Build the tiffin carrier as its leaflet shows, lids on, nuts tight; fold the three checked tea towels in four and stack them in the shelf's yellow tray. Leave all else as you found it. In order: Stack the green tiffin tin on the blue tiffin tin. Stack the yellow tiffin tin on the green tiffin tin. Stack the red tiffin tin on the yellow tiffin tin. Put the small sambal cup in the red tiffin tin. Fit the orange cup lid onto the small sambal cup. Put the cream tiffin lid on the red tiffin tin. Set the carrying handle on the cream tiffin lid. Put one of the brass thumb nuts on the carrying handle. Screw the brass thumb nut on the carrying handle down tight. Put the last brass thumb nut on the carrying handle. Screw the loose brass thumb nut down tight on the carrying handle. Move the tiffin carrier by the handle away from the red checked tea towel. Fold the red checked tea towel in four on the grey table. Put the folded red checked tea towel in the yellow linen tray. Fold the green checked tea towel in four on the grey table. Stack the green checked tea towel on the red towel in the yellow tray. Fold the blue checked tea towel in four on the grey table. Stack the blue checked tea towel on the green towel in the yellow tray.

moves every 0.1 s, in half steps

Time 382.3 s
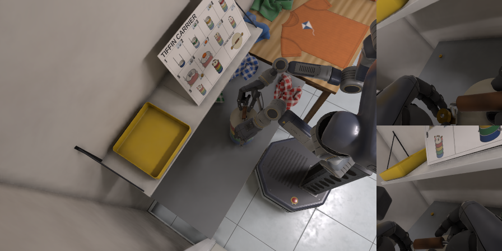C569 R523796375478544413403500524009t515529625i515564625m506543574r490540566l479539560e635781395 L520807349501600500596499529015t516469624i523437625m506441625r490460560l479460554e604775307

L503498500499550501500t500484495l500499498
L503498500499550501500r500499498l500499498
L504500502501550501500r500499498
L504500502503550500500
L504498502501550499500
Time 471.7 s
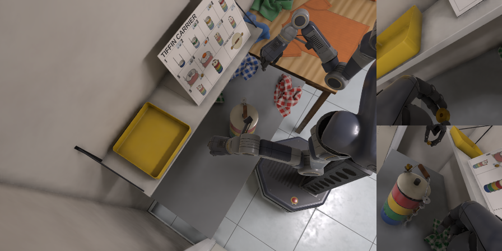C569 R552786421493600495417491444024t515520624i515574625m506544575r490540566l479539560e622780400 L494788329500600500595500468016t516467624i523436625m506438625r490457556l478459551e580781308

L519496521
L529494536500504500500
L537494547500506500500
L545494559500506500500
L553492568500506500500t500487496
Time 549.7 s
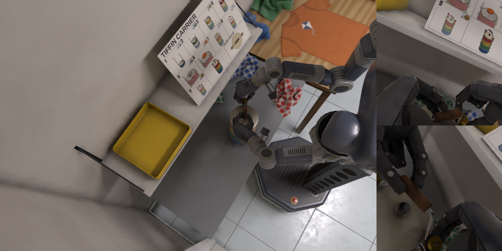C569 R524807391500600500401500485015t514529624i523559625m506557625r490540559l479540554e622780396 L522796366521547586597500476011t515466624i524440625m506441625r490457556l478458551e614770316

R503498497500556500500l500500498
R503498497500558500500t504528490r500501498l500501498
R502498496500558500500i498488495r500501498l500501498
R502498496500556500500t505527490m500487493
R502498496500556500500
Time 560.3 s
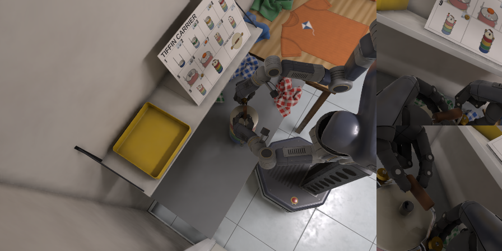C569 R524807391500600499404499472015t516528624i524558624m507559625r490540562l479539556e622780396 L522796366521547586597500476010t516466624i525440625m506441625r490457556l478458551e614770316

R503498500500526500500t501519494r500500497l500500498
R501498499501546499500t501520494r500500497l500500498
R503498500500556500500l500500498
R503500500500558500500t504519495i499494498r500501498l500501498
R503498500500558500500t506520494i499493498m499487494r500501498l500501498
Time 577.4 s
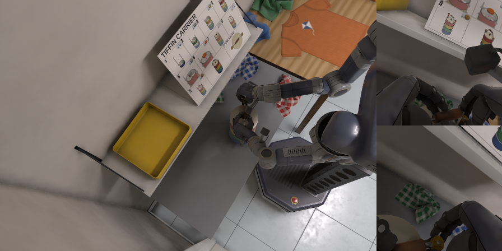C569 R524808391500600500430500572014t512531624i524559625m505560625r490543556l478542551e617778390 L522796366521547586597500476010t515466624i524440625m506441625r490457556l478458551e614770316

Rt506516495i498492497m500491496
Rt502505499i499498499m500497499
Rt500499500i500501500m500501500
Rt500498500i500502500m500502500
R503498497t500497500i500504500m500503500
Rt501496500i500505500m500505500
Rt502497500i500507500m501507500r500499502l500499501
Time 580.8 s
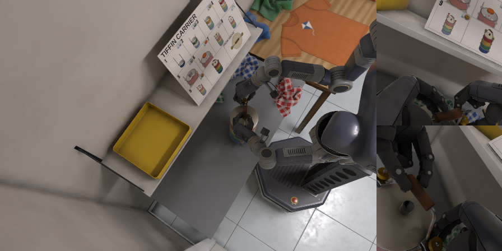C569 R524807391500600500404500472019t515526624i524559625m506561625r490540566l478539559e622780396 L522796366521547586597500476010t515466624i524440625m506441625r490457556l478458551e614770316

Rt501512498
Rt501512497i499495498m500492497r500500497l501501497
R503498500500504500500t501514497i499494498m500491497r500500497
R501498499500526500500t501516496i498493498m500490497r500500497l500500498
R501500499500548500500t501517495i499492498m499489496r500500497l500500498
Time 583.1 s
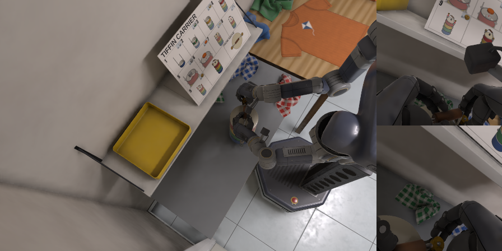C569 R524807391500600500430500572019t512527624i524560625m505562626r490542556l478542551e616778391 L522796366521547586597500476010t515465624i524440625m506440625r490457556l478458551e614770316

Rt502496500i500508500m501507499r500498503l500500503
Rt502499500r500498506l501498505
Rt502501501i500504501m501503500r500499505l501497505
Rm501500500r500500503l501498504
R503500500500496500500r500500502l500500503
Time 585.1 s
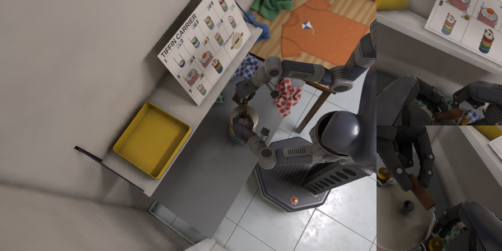C569 R524808391499600499404499472027t515526624i524567626m506567625r490541566l478539559e622780396 L522796366521547586597500476010t515465624i524440625m506440625r490457556l478458551e614770316

Rt500502500i500494500m500495500
Rt500499500i500494500m500495500
Ri500494500m500495500
Ri500497500m500495500
Rt500504500i499497499m500499500
Rt501514497i499493497m500496498r500500498l501500499
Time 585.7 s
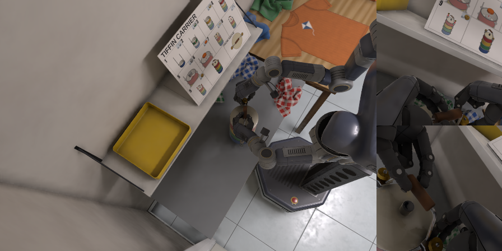C569 R524808391499600499404499472019t515526625i524560626m506560626r490541566l478539559e622780396 L522796366521547586597500476010t515466624i524440625m506441625r490457556l478458551e614770316

Rt502524493i498488496m499492496r500500497l501500497
Rt503527490i497485494m499489494
Rr500500497
Rt502527491i497482494m500488495r500500497l501500498
R503500500501504499500t502526491i497482493l501500498
R503500500500526497500m499489495r500500497l500500498
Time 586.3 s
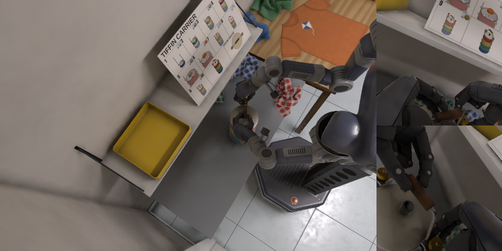C569 R524808391499600499403499474016t515528625i525560627m507559625r490540561l479539555e622780396 L522796366521547586597500476010t515466624i524440625m506441625r490457556l478458551e614770316

R504500499500546497500i496483493l500500498
R503500500500556500500
R503500500500556500500t505526491i496485494m500488494r500501497l500501498
R501498499500556500500
R500498500501558499500t509523493i497489496m500489495
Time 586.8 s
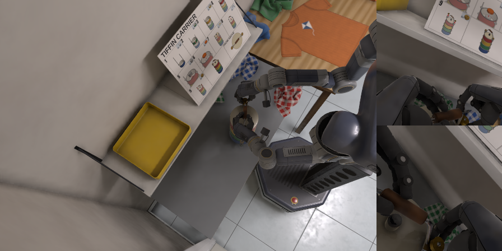C569 R524808391500600499403500522013t509529624i524556625m506559625r490541557l479540552e624780395 L522796366521547586597500476010t515465624i524440625m506440625r490457556l478458551e614770316

R500498500500558500500t511526491i498488495m499487494r500501499l500501499e480496483
R501498499500558500500t511526491
R503498497500558500500r500501499l500501499
R503498497500552500500t511526491r500501499
R500498497500530500500
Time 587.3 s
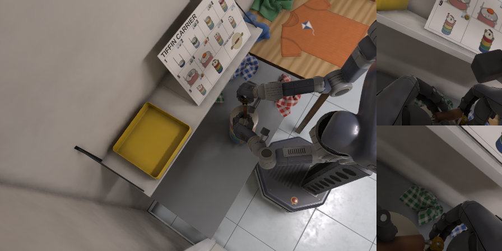C569 R524808391500600500427500569013t511530624i525556625m506560625r490542556l478542551e618779391 L522796366521547586597500476010t515465624i524440625m506440625r490457556l478458551e614770316

hold
hold
R503498497t510525491r499501500
Rt505512497i498494498m500494497
Rt499500500i500499500m500501500r500499500
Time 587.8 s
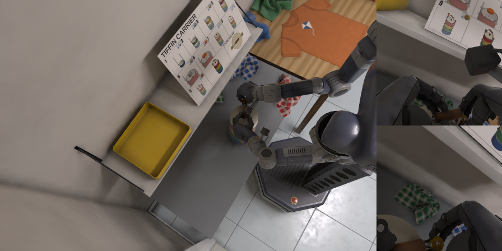C569 R524808391500600500430500572014t512529624i525557625m506559625r490543556l478542551e617778390 L522796366521547586597500476010t515465624i524440625m506440625r490457556l478458551e614770316

R502498496t499498500i500501500m500502500r501499500
Rt500497500i500502500m500503500
Rt501496500i500504500m500503500
Rt502494500i500511499m500507500r500499502l500499502
Rt502498500i499509500m500507500r499499503l500499503
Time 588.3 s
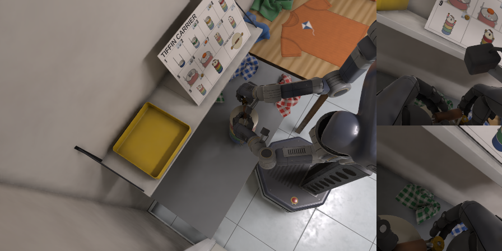C569 R524808391500600500430500572024t512524624i526562626m506565626r491542556l478541551e617778390 L522796366521547586597500476010t515465624i524440625m506440625r490457556l478458551e614770316

Rt502500500m500504500r499499507l501497504
Rt502502500i499502500l501499505
Rm500499500 Lt502482494
R503498500500492500500i499500500r500499503l500500503
R503498500500476500500r500500502
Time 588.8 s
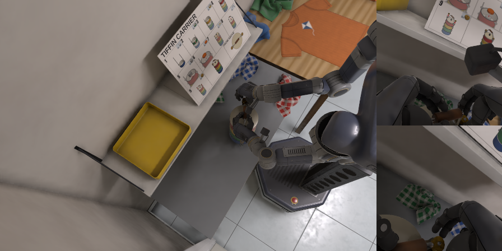C569 R524808391500600500428500570029t515525624i524568625m506569625r490540564l479540557e617778390 L522796366521547586597500476010t515466624i524440625m506440625r490457556l478458551e614770316

R503500500500458500500r500500502l500500502
R503498500500444500500
R504498502499438501500r500500501
R503498500499438501500
R503498500501436501500
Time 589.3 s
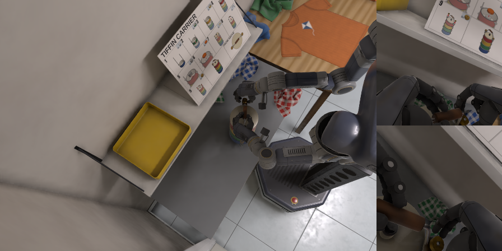C569 R524808391500600499404501526029t515525624i524568626m506568625r490540566l478539559e623780394 L522796366521547586597500476010t515465624i524440625m506440625r490457556l478458551e614770316

R503500500501436501500
R503500500500436500500
R503498500500436500500
R501498499501452501500
R501498499499478501500
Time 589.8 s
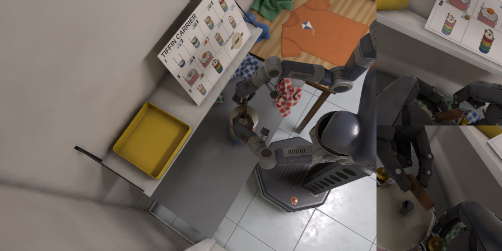C569 R524808391500600500404500471029t515525624i524568626m506568625r490540566l478539559e622780396 L522796366521547586597500476010t515466624i524440625m506441625r490457556l478458551e614770316

hold
R503500500500500500500i500498500m500499500
Rt500505500i500494500m500495500
Rm500495500
Ri500494500m500495500
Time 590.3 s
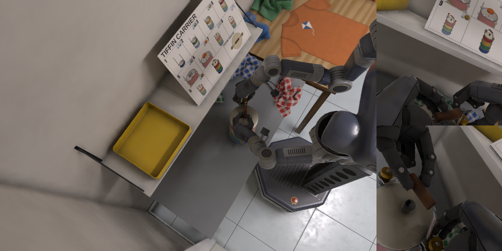C569 R524808391500600499405500469022t515527624i524564626m506565626r490540566l478539559e621780396 L522796366521547586597500476010t515465624i524440625m506440625r490457556l478458551e614770316

Rt500499500i500494500m500494500
Ri500494500m500495500
Ri500499500m500494500
Rt501510498i499495498m500497498
Rt502522494i498490496m500493496r500500497l501500498
Rt503529490i497485494m499489493
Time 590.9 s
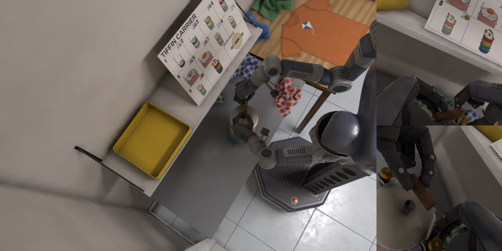C569 R524808391500600499405500469018t515527624i524560626m506559626r490540566l478539559e621779396 L522796366521547586597500476010t515466624i524440625m506440625r490457556l478458551e614770316

Rt502523493i498487495m499491496r500500497l501500497
Rt502525492i497485494m499490495r500500497
Rt503528490i497483493m500489494l501500498
R503498500500516500500t503531488i497482492m500488493r500500497l500500498
R503498500501540499500m500488494r500500497l500500498
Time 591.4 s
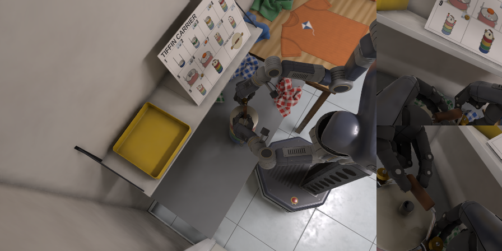C569 R524808391500600499402500478016t514529624i524560626m506559625r490540560l479540555e622780396 L522796366521547586597500476010t515466624i524440625m506440625r490457556l478458551e614770316

R503498500501554499500l500500498
R503498500500558500500i496483493r500501497l500501498
R503498497500560500500
R501498499500560500500t508525491i497488496m499488495l500501498
R501498499500560500500t510522493i498491497m499489495r500501498
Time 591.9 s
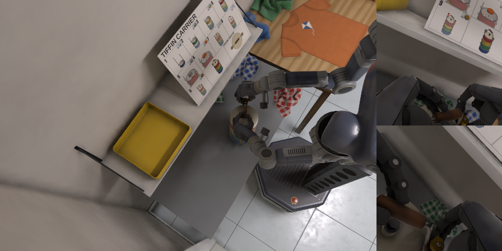C569 R524808391500600499405500532013t507530623i524557625m507560625r490541557l478541552e624780394 L522796366521547586597500476010t515465624i524440626m506440625r490457556l478458551e614770316

R501498499500560500500t513525491i497490496m498487494l500501499
R501498499500560500500t514528490i497488495m498486493r500501499l500501499
R501498499500560500500t513530488i497487494r499502500
R502498496500546500500
R502498496i497486494
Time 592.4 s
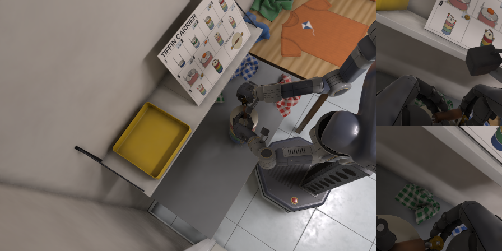C569 R524808391499600500431500573013t512530624i524558625m505559625r490543556l478542551e617778391 L522796366521547586597500476010t515465624i524440626m506440625r490457556l478458551e614770316

Rt510529488
hold
Rt510527489
Rt505514496i498493497m500493497
Rt500499500i500501500m500500501
Rt500498500i500502500m500502500
Rt500497500i500502500m500503500
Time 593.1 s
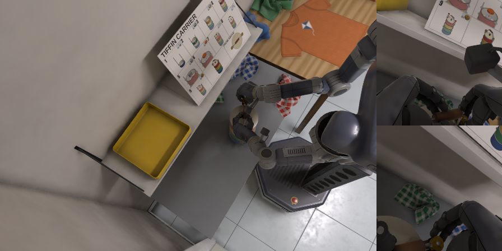C569 R524808391500600500431500573017t512528624i525560625m505561626r489543556l478542551e616778391 L522796366521547586597500476010t515465624i524440626m506440625r490457556l478458551e614770316

Rt501497500i500503500m500503499
Rt501495500i500508500m500506500r500499502l500499502
Rt502498500m501506500r500499503l500499503
Ri499505500r500498506l501498506
Rt502501500r500500504l501499504
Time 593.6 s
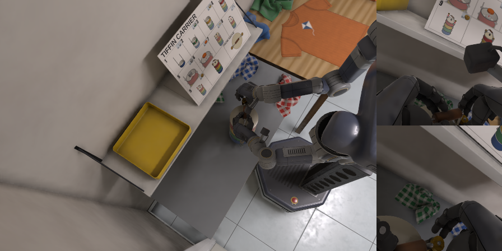C569 R524808391500600500431500573029t513525624i524568625m506568625r490542560l478540554e616778391 L522796366521547586597500476010t515465624i524440626m506440625r490457556l478458551e614770316

Rr500501504
R503498500500492500500t501500501m500499500r500500502l500500502
R503498500500476500500r500500502
R503500500500458500500l500500502
R503500500500444500500r500499501
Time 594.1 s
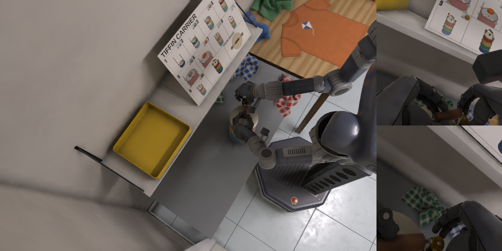C569 R524808390500600499420501559028t515525625i524568625m506568625r490542564l478540558e619779392 L522796366521547586597500476010t515465624i524440626m506440625r490457556l478458551e614770316

R504498502500438500500r500499501l501500501
R503498500501436501500
R503498500500434503500r500499501
R503500500500434500500l500499501
R503498500500434500500r500499501 Lt501482493
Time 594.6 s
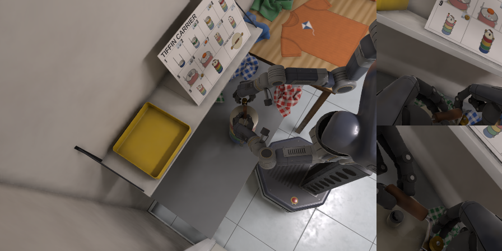C569 R524808391500600500400500503028t515525625i524568625m506568625r490540565l479539559e624780395 L522796366521547586597500476010t515465624i524440626m506440625r490457556l478458551e614770316

R503498500500434500500
R503498500501452501500
R501498499500478503500
hold
Rt500502500m500499500
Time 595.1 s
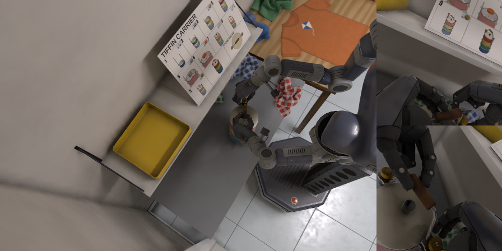C569 R524807391499600500405499468028t515525625i524568625m506568625r490540566l478539560e621780396 L522796366521547586597500476010t515465624i524440626m506440625r490457556l478458551e614770316

R503500500t500506500i500495500m500495500
Rt500506500
Rt500501500m500495500
Ri500495500m500495500
Ri500495500m500495500
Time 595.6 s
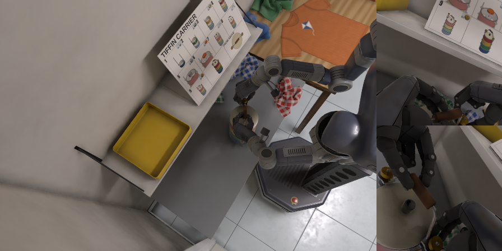C569 R524808391499600500405499469020t515527625i524562625m506561626r490540566l478539560e622780396 L522796366521547586597500476010t515465624i524440626m506440625r490457556l478458551e614770316

Ri500495500m500495500
Rt500504499i500499500m500499499
Rt501517496i499495498m500495497r500500498l501501498
Rt503528491i498490496m499490495r500500497
Rt503533487i497487494m499485493l501501497
Rt503531487r500500497
Rt502523492i498490496m500488495r500500497l501500498
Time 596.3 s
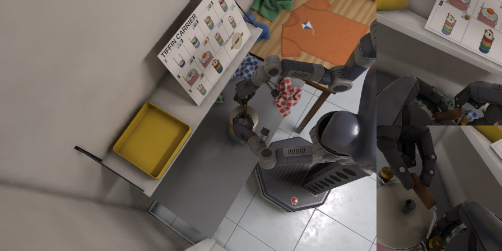C569 R524808391499600500405499469014t515530624i523559625m506560625r490540562l479540557e622780396 L522796366521547586597500476010t515465624i524440626m506440625r490457556l478458551e614770316

R501498499500516500500l500500498
R501498499500540500500t502525491i499488496m499487494r500500497l500500498
R501498499500556500500l500500498
R501498499500560500500t504527490m499486493r500501497l500501498
R501498499500560500500t507529488i497488495m500485493l500501498
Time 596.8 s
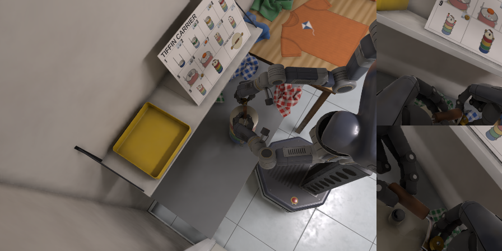C569 R524808391500600500401500510013t510531624i525557624m505560625r490540558l478540553e624780395 L522796366521547586597500476010t515465624i524440626m506440625r490457556l478458551e614770316

R501498501500560500500t509531487i497488495m500484492r500501498l500501498
R501498501500560500500t512530488r500501498l500501498e484498485
R503498500500560500500
R501498499500562500500
R501498499499562499500t512530487m500483491r500502499
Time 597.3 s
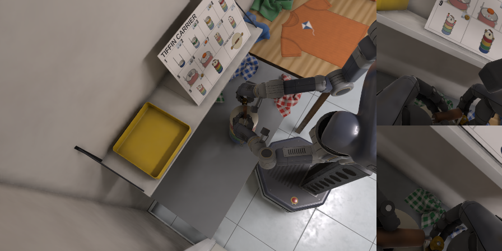C569 R524808391500600500422500562013t510531624i525557624m506561626r490541556l478542551e620779392 L522796366521547586597500476010t515465624i524440626m506440625r490457556l478458551e614770316

R501498499500544500500
R501498499500520500500
hold
Rt512530488i496487495m498481491
Rt512529489m498482491
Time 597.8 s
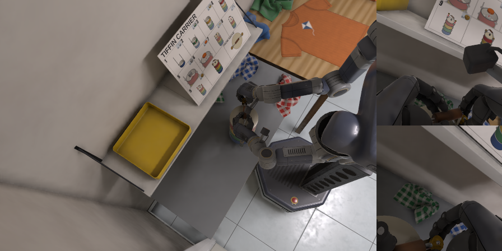C569 R524808391500600500432500573014t512531624i525558625m509561626r490543556l478542551e616778390 L522796366521547586597500476010t515465624i524440626m506440625r490457556l478458551e614770316

Rt506514496i498494498m498491496
Rt498500500i500499500m499500500
Rt498499500i500501500m499502500
Rt499498500i500502500m500503500
Rt500497499i500504499m500504499
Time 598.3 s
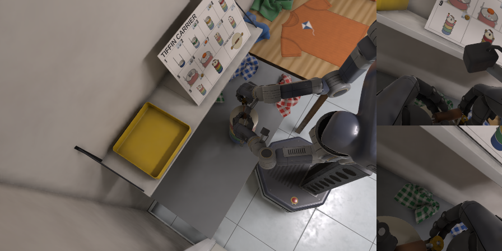C569 R524808391500600500432500573019t510528624i526560625m508564626r490543556l478542551e616778390 L522796366521547586597500476010t515465624i524440626m506440625r490457556l478458551e614770316

Rt502494499i500508499m500506499r500498502l500499502
Rt503496500i499508500m499506499r500499504l500499503
Rt503498501m499503500r500497505l501498506
R503498500500490500500t503501501m499500500r500499506
R503498500500474500500l500500503
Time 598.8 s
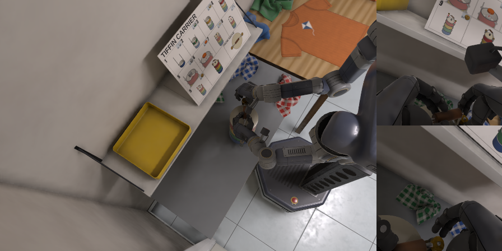C569 R524807391500600500428500569029t514525624i525568625m507569625r490540562l478539557e616778390 L522796366521547586597500476010t515465624i524440626m506440625r490457556l478458551e614770316

R504500502500458500500i499500500r500500504l500500502
R504500502500444500500l500500502
R503500500500438500500r500500502
R503498500499436501500
R503498500499434501500r500500501
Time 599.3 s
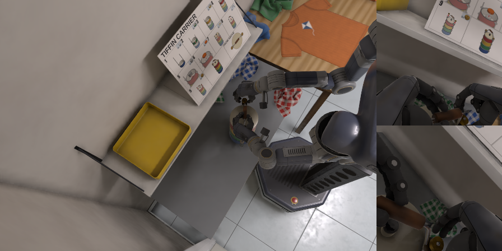C569 R524807391500600499402501521028t515525624i524568625m506569625r490540565l478539559e623780394 L522796366521547586597500476010t515465624i524440626m506440625r490457556l478458551e614770316

R503500500501434501500 Lt502483494
R503500500501434501500
R503498500500436500500
R503498500500452500500
hold
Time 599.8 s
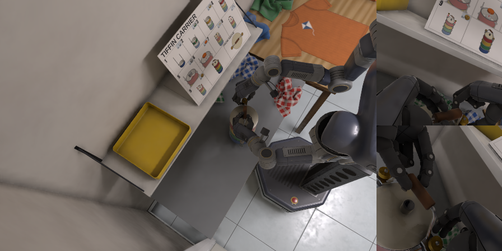C569 R524808391500600500404500471028t515525624i524568625m506569625r490540566l478540559e621780396 L522796366521547586597500476010t515466624i524440625m506440625r490457556l478458551e614770316

R503498497500494500500
Rt500501500i500501500
Rt500505500i500497500m500496500
R503500500t500505500
Rt500505500m500496500
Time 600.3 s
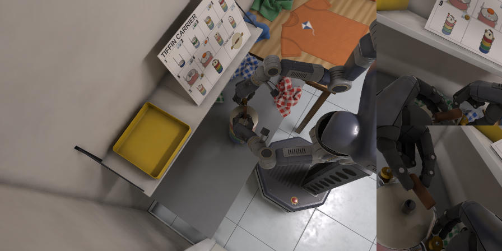C569 R524807391500600500405500468023t515528625i524565625m506565625r490540566l478540559e621780396 L522796366521547586597500476010t515465624i524440626m506440625r490457556l478458551e614770316

Rt500500499i500497500m500496500
Ri500497500m500496500
Ri500497500m500496500
Ri500496500m500495500
Rt500499500m500501500
Ri500496501m500501500
Ri500496500
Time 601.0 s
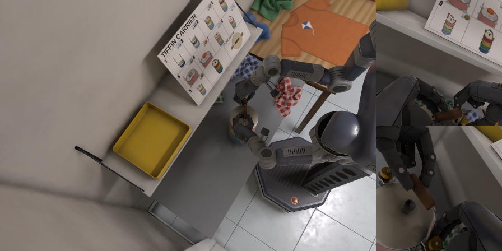C569 R524807391500600500405500468020t515526624i524560625m506562625r490540566l478540559e621780396 L522796366521547586597500476010t515466624i524440626m506440625r490457556l478458551e614770316

Rt501507499i499498499m500496499
Rt501516496i499494497m499491497r500500497l501500498
Rt501514496i499495497m499492497
Rt501514496i499494497l501501497
Rt501516495i498493497m500492496r500500497
Rt501519494i498491497m500490495l500500498
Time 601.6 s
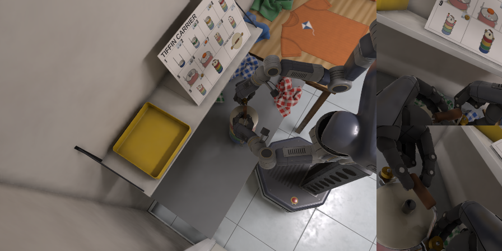C569 R524808391500600500405500468015t515529624i523559624m506560625r490540562l479540556e621780396 L522796366521547586597500476010t515466624i524440626m506440625r490457556l478458551e614770316

R503498500500516500500r500500497l500500498
R503498500500542500500r500500497l500500498
R503498500501556501500t502519494m499489496l500501498
R503498500501560501500r500501497l500501498
R503498500500560500500
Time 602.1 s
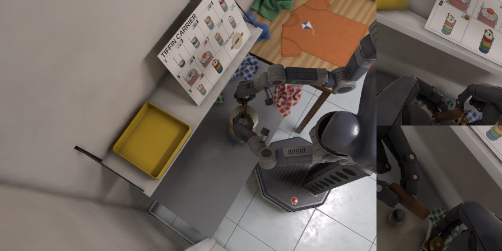C569 R524808390500600500401500511014t510530623i523557624m505560625r491541558l479541553e624780395 L522796366521547586597500476010t515465624i524440626m506440625r490457556l478458551e614770316

R501498501500560500500t508522493i498491497m500488494l500501498
R500498500500560500500t510525491i498490496m500486493r499501499
R501498499500560500500t510523493i498492497m500487494r499501499
R501498499499560501500t509521493m500489495
R501498499500560500500t509524492i498491497m499487494r500501499
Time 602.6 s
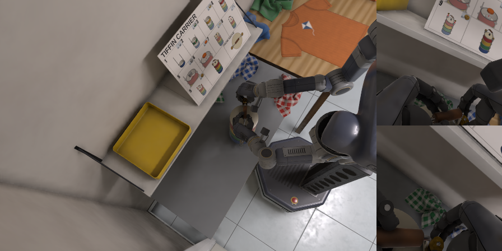C569 R524808391500600499422500562014t511530623i523557624m506560625r490542556l478542551e620779393 L522796366521547586597500476010t515465624i524440626m506440625r490457556l478458551e614770316

R502498496500546500500t509527490i498489496m499486493
Rt510528489i498488495m499485492r500501499
hold
hold
R501498499t507520494i497491497m500489495
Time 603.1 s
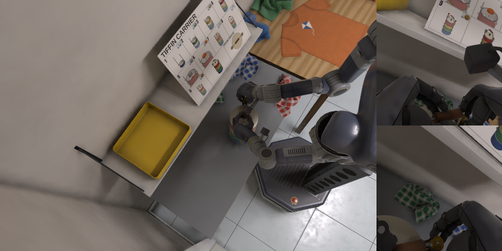C569 R524808391500600500431500573013t512531623i525557625m505560625r490543556l478542551e616778391 L522796366521547586597500476010t515465624i524440626m506440625r490457556l478458551e614770316

Rt502506499i499498499m500497499
Rt500499500i500501500m500501500
Rt500498500i500502500m500502500
Rt501497500i500503500m500503500
Rt501496500i500505500m500505500r500500501
Rt502496500i500508500m501506500r500499502l500500503
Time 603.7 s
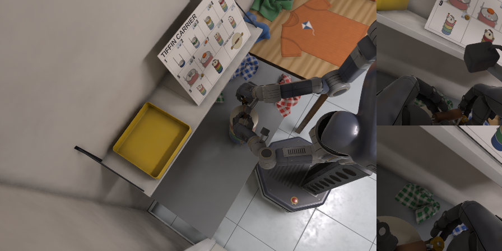C569 R524807391500600499431500573021t512527624i524561625m505564625r490543556l478542551e616778391 L522796366521547586597500476010t515465624i524440626m506440625r490457556l478458551e614770316

Rt503498501r500498506l501498505
Rt503500501m501502500r500499504l501497505
Rr500499506l501498504
R503500500500498500500t501501500m501500500r500499505l500500503
R503500500500484500500l500500502
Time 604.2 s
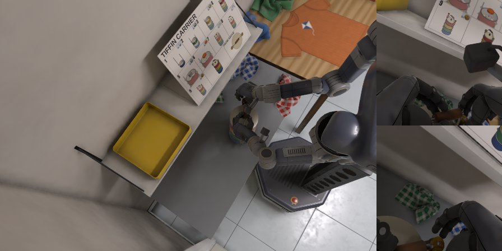C569 R524808391500600499431500572028t515525625i524568625m506568625r490540564l479539557e616778391 L522796366521547586597500476011t515465624i524440626m506440625r490457556l478458551e614770316

R503498500500468500500r500500502l500500502
R506500500500450500500r500500501
R504500499501438501500
R503498500501436501500
R503498500500436500500
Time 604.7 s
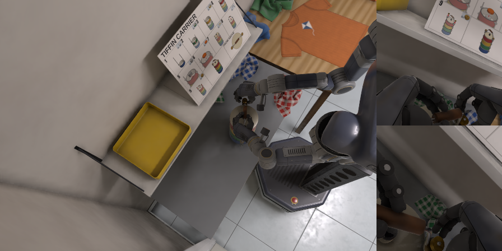C569 R524808391500600500406500533028t515525624i524568625m506568625r490540566l479539559e623780394 L522796366521547586597500476010t515465624i524440626m506440625r490457556l478458551e614770316

R503498500500434500500
R503500500499434501500
R503498500499436501500
R503498500501442501500
R501498499501464501500e486496496
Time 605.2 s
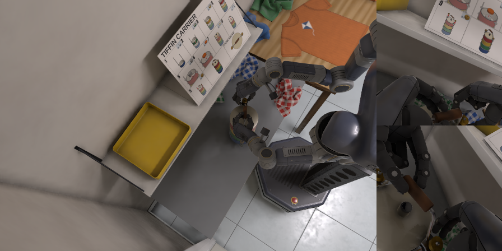C569 R524808391500600500403500474028t515525624i524568625m506568625r490540566l479539559e622780396 L522796366521547586597500476011t515465624i524440626m506440625r490457556l478458551e614770316

hold
R503500497500498500500
R503500500t500505500i499497501m500495500
hold
Rt500505500i500496500m500495500
